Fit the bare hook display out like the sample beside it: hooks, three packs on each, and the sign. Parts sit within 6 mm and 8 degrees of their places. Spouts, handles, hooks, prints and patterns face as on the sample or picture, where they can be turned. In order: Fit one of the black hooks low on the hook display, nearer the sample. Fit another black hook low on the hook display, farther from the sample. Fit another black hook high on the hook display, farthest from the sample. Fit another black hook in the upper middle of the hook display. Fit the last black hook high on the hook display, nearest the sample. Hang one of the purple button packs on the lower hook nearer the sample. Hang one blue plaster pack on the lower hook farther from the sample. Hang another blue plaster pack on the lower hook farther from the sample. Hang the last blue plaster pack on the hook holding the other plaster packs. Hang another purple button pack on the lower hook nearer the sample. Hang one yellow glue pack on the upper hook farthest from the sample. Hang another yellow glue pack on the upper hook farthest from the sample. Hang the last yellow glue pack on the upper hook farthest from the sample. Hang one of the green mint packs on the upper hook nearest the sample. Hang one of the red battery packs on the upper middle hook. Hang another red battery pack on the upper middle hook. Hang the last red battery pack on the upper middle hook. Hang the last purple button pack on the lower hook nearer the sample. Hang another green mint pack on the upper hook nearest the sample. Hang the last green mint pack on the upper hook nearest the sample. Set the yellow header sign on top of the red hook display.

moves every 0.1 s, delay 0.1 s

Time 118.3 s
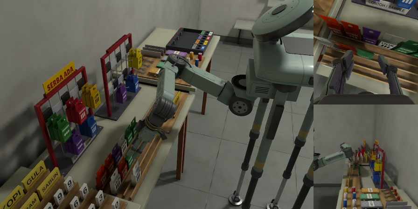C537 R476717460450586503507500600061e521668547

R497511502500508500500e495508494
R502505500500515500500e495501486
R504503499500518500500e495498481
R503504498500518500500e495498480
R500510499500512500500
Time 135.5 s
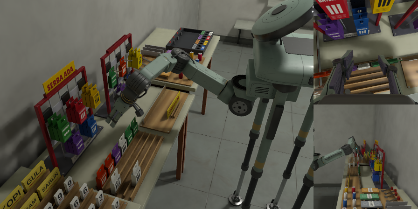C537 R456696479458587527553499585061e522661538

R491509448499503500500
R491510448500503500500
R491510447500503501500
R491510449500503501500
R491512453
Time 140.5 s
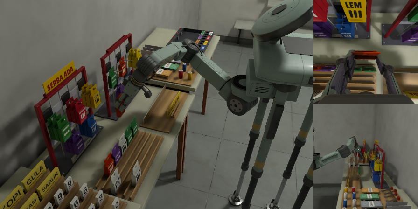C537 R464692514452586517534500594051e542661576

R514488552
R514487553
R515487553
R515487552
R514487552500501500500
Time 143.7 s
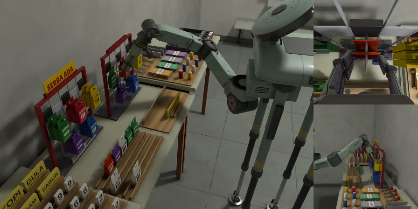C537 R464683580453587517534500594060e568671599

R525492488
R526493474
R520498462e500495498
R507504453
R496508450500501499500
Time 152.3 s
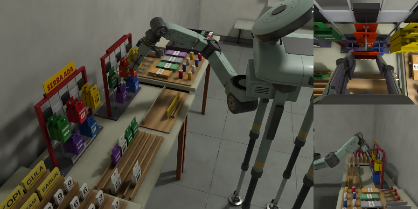C537 R474680576453587517535500594051e573671601

R487508504
R491507503
R495504502
hold
hold
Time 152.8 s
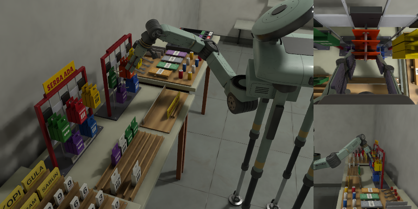C537 R469683578453587517535500594051e570673600

hold
R501500500500500500509
hold
R500500500
hold
hold
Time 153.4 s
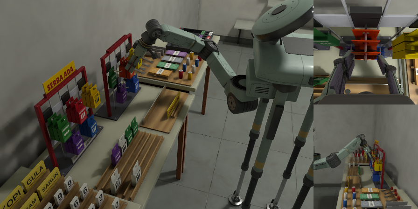C537 R469683578453587517535500594060e570673601

hold
R507497497e503502502
R520493492e510501504
R526493481
R524497466
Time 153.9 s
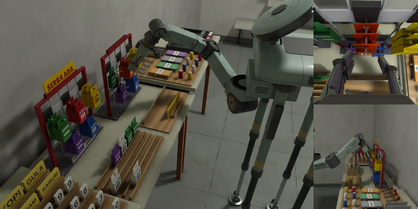C537 R475681576453587517535500594060e572673601

R513503454
R500508448500501500500
R491511446500503499500
R489512445500504499500
R489513446500504500500e465489477
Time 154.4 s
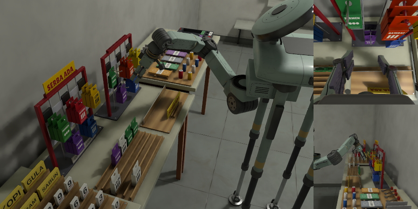C537 R477685547454587519538500592060e563666595

R489513446499504500500e464491475
R489512447499505500500e464490471
R489511447500505500500
R489512447500504500500
R489512448499504501500
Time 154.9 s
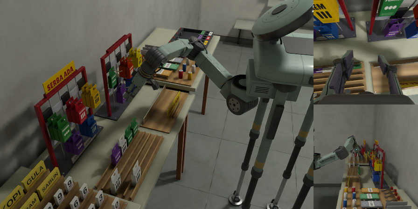C537 R471691520456587523546499589060e548661582

R489512448499504501500
R489512448500504500500
R489512447500504500500e470501454
R489512447499505500500e473504453
R489512448499505500500e476505451
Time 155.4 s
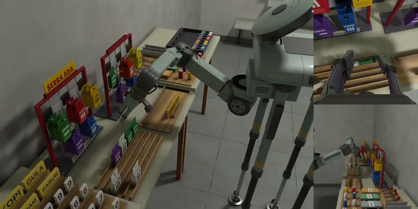C537 R465698491458587527554499584060e531659558

R490512449500504501500
R490515450500503501500
R489518457
R490519468
R493519484
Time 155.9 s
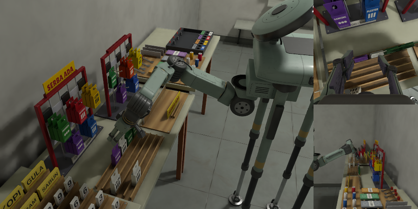C537 R460706465460587530559499581060e520662531

R496514494
R498507498
hold
hold
hold
hold
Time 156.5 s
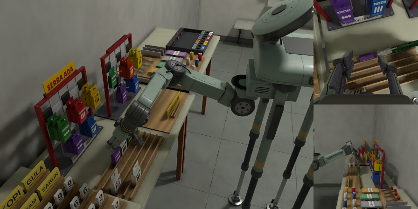C537 R458711462459587529559500581060e518666527

R499510501500502500500
R498520502500503500500
R495523503
R493518503500499500500
R496512501500492500500
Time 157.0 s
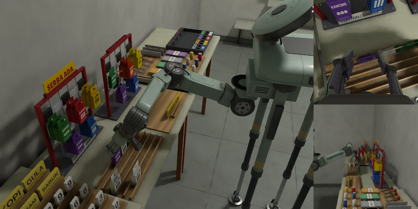C537 R456720463460587530560500580060e517670528

R501505498500485500500
R504502498500481500500
R504504498500482500500
R504513499499489500500
R505519499
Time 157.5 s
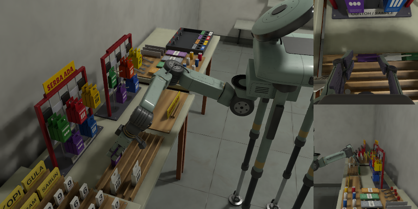C537 R458722463453586518537500593060e518670535

R503514500
hold
hold
R500500500500500500490
hold
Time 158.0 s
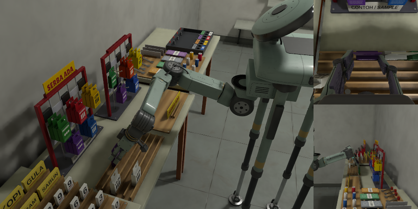C537 R459727462453587517535501594060e517672537

hold
hold
R500498500500500500497
R500490500
R500480500e502493498
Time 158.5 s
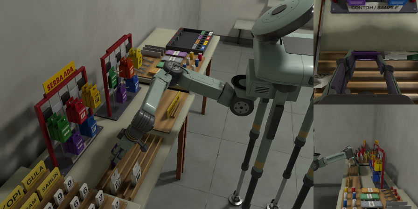C537 R459725462453587517535500594050e518671537

R500468500500500500496e503489497
R500459500500500500509e505484496
R500452501e507480495
R501449504
R503450514
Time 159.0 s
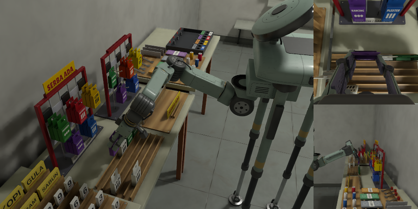C537 R459702463453587517535501594051e521662536

R504459526501500500500
R506479539
R508498548
R509508553
R509511553
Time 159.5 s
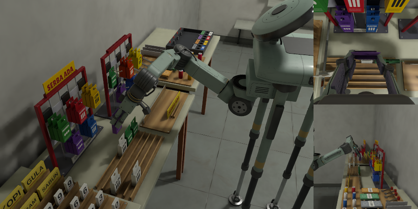C537 R462693485452586517535500594051e530658554

R509512552e519512545
R509512552
R509512553
R509512553
R509512552
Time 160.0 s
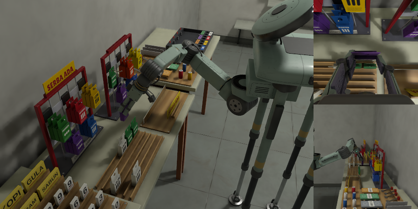C537 R467699514453586517535500594051e543664578

R509512552
R509511551
R508511551e532519530
R508512552
R507512551
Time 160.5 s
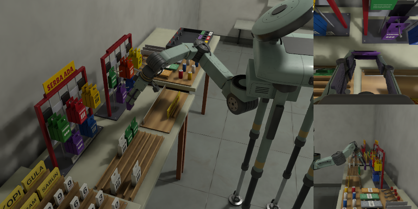C537 R472706542453586517535500594051e561673596

R502512548
R497512541
R493510530
R492507518
R494503509
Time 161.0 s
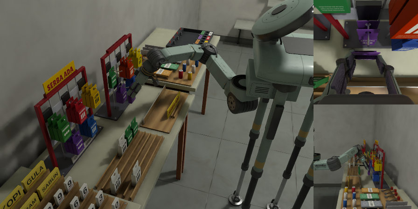C537 R470711561453587517535500594051e570679602

hold
hold
R500500499500499500500
hold
hold
R493503502
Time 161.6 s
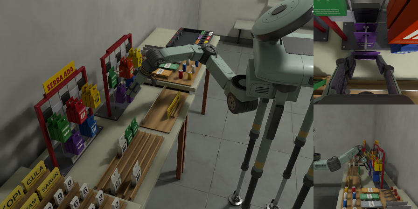C537 R469712562453587517534500594051e570680602

R486507503
R486509504
R490508503
hold
R499501501
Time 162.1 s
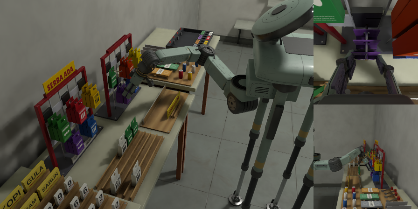C537 R464715564453587517534500594051e567681601

R500500500
hold
R500500500500500500510
hold
hold
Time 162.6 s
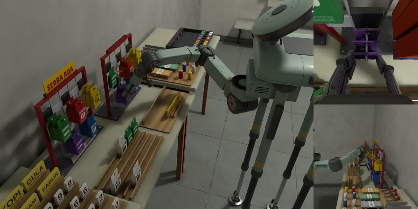C537 R464715564453587517534500594052e567681601

hold
R502499499
R514496495
R526492488e514497505
R529489477e509494502
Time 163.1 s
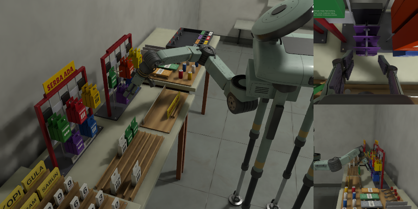C537 R470713561453586517534500594061e570681603

R526490466500498499500e500492498
R517492457500494499500
R509493452500491500500
R504495450500490500500
R503496451500490499500
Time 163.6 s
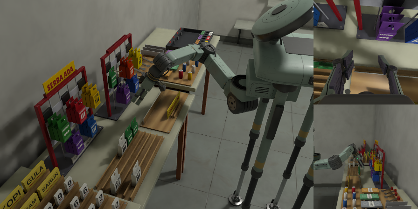C537 R478709538451586512523500597061e564676599

R503495451499490499500
R503496451499490500500
R502501455500492500500
R501506461500493500500
R499511475
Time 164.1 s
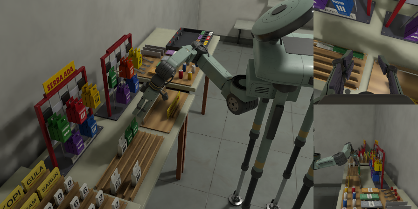C537 R480708515450587505508499600061e554672592

R498513488e490508496
R499509496
hold
hold
hold
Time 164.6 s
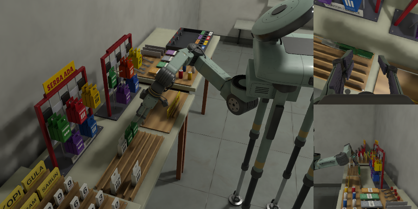C537 R479713510450587503506500600061e549674589

R499511500
R497521500
R494522502
R492519503500502500500
R497511502500508500500
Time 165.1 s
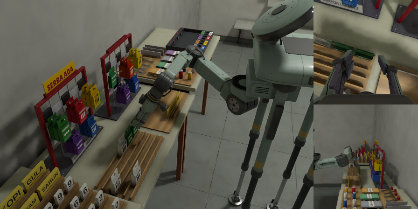C537 R477721511450587504507500600061e548677589

R502504500500515500500
R504502499500519500500
R503504498500518500500
R499510499500511500500
R495513500
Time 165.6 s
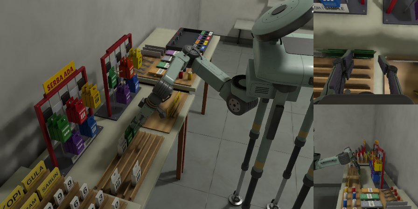C537 R477725511453587517535500594061e542674583

R496510501
hold
hold
R500500500500500500489
R500500500
hold
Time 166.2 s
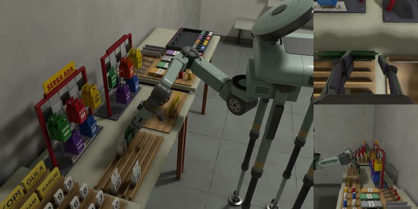C537 R476727511453587517535500594060e542675583

hold
R500498500
R500490500
R499481500
R492473503e501493498
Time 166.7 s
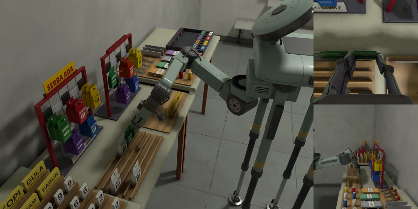C537 R476724511453587517535500594051e542673583

R485468508
R486464516
R490463523
R494463528
R497464529
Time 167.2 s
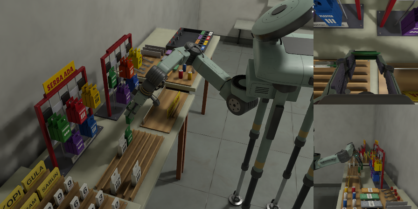C537 R471706519454587517535500594051e547667585

R499465531
R499465531
R498465532
R497468532
R494473531e509498505
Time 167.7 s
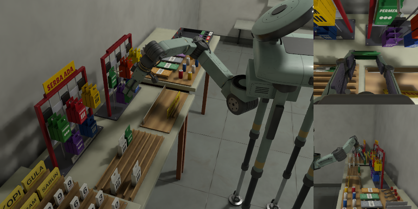C537 R470688534453587517535500594051e555663588

R491480529
R489491522
R490498516
R493501508
R498501502
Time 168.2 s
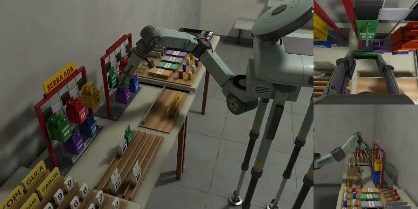C537 R465679548454587517535500594051e557663590

hold
hold
R491504503
R483508506
R480508507
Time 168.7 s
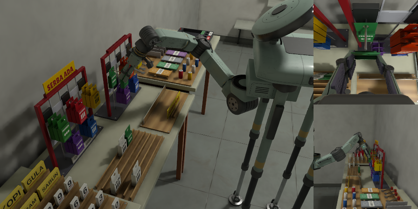C537 R463680549453587517535500594051e557663589

R480504507
R485502505
R491503503
R496502502
hold
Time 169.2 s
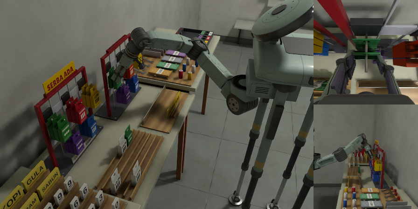C537 R454683552454587517535500594051e552665587

hold
R500500500500500501509
hold
hold
hold
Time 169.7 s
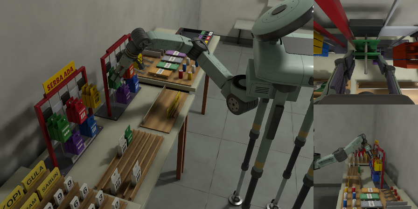C537 R454683552453586517535500594058e552665587

R502499499
R514495495
R526492489
R530497478
R528505467500499499500
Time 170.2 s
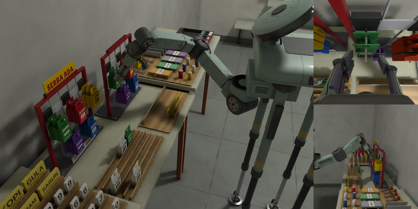C537 R460681550452586517535500594060e555664589

R520514460500496499500
R512520456500492499500e487507495
R507523454500491499500
R506523456499492500500
R507523456499492500500
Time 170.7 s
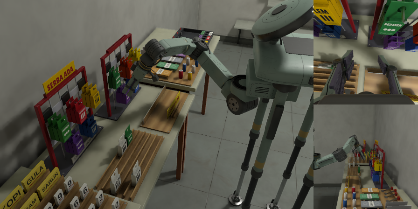C537 R470690526451586513524500597060e551665586

R506523456500491499500
R505523456500491499500
R506525457499492500500
R505526463499493500500
R502526471500495500500
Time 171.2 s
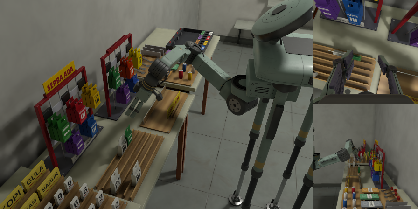C537 R473703502450587505509500600060e541668579

R500523482500497500500
R499518491e493510498
R499509497e496508500
R500503500
hold
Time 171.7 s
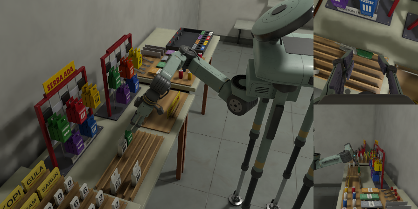C537 R473713495450587503506500600060e537671577

hold
hold
hold
R499511500
R497521500500501500500
R494523501
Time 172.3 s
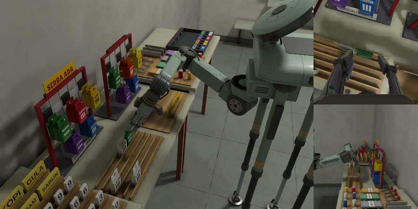C537 R473714495450587503506500600060e537672577

R492518502500502500500
R497511502500508500500
R503505500500515500500
R504503498500519500500
R503504498500518500500
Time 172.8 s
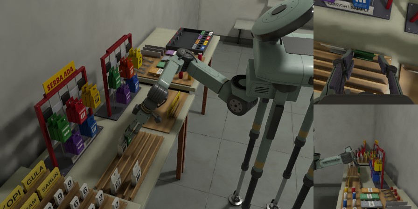C537 R472723496451587509518500598060e534674574

R499509499500511500500
R495513501
R496510501
hold
hold
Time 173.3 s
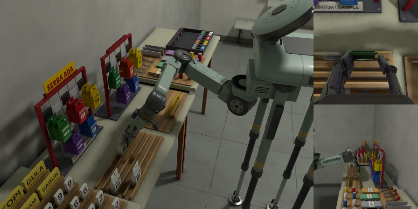C537 R471727496453587518535500594060e531674570

R500499500500500500490
hold
hold
hold
R500499500
